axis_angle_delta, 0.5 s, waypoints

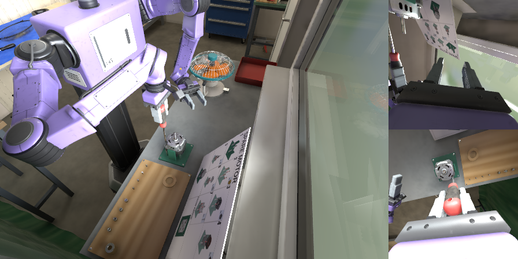R 393 -128 255, 0 0 -100, 8 -100 0, 33. L 444 68 175, 80 -60 -6, 60 80 -1, 46. Base. Camera 721 -513 755, -29 58 -76, 89 46 1

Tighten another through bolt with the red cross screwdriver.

right position: -0.1 -0.1 -1.7; rotation: 0.00 0.01 1.00 24.6; gripper: 0.0
left position: 0.0 0.0 0.0
base: 0.0 0.0 0.0
